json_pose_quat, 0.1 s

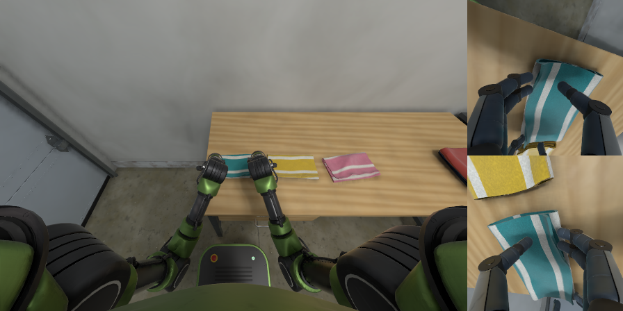R 509 -106 844, 21 0 -98, -97 15 -21, 38, tips 0 -29 145, 12 27 146, -12 27 146. L 496 78 845, 21 0 -98, 96 18 20, 38, tips 0 28 146, 12 -27 146, -12 -27 147. Base. Head 0 54. Camera 105 0 1534, 58 0 -81, 0 -100 0
{"right": {"position": [0.509, -0.106, 0.844], "rotation": [0.081, -0.648, 0.754, -0.068], "gripper": 0.038, "thumb": [0.000, -0.029, 0.145], "index": [0.012, 0.027, 0.146], "middle": [-0.012, 0.027, 0.146]}, "left": {"position": [0.496, 0.078, 0.845], "rotation": [0.081, 0.635, 0.765, 0.065], "gripper": 0.038, "thumb": [0.000, 0.028, 0.146], "index": [0.012, -0.027, 0.146], "middle": [-0.012, -0.027, 0.147]}, "base": [0.000, 0.000, 0.000], "head": [0.001, 0.950]}

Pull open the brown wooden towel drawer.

{"right": {"position": [0.504, -0.105, 0.845], "rotation": [0.055, -0.650, 0.757, -0.045], "gripper": 0.040, "thumb": [0.000, -0.029, 0.146], "index": [0.012, 0.029, 0.147], "middle": [-0.012, 0.029, 0.147]}, "left": {"position": [0.491, 0.077, 0.846], "rotation": [0.055, 0.637, 0.767, 0.044], "gripper": 0.040, "thumb": [0.000, 0.029, 0.145], "index": [0.012, -0.029, 0.147], "middle": [-0.012, -0.028, 0.147]}, "head": [-0.002, 0.950]}
